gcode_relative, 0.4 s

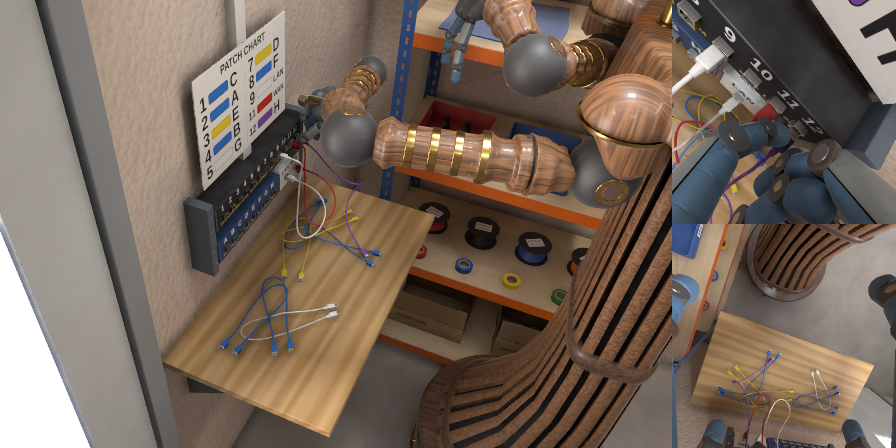R 356 -165 592, -20 15 -97, 43 90 5, 195, tips 0 -110 179, 109 0 179, 0 109 179, -109 0 179. L 770 -91 322, 58 -4 -81, 82 1 58, 0, tips 0 -21 146, 12 7 178, 0 24 104, -15 -3 181. Base. Camera 266 1226 1254, 22 -72 -66, -94 -34 5

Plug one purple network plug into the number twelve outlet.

T1 G91 G1 X-0.4 Y-0.4 Z0.1
T2 G91 G1 X-4.8 Y-0.3 Z-4.9 A1.4 B0.5 C-2.6 S0.0
T2 M100 (thumb) 0.0 -0.3 2.6
T2 M100 (index) 2.9 -4.8 0.1
T2 M100 (ring) -1.2 0.9 -0.1
